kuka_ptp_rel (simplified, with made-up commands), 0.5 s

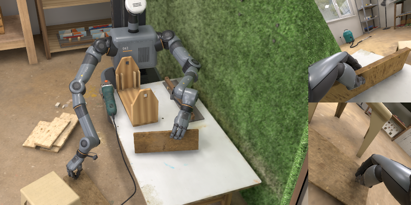R joints 39 45 -69 54 32 -59 108, 612 -462 40, -3 2 -100, 38 -93 -3, 0, tips 17 43 123, 24 55 124, 6 52 125, -13 52 121. L joints 71 31 -48 58 72 -50 22, 798 49 412, 4 -38 -92, -95 29 -16, 10, tips 17 -31 124, 25 -58 124, 6 -57 124, -13 -56 121. Torso joints 27. Base. Camera 2218 -427 1711, -78 20 -59, 24 97 1

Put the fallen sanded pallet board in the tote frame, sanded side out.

R: GRIP(96.0)
R: SET_thumb({thumb_x 1.3, thumb_y -75.5, thumb_z -15.7})
R: SET_index({index_x 6.5, index_y 70.3, index_z -17.5})
R: SET_middle({middle_x 0.0, middle_y 75.8, middle_z -18.0})
R: SET_ring({ring_x -6.4, ring_y 73.4, ring_z -17.4})
L: GRIP(0.0)
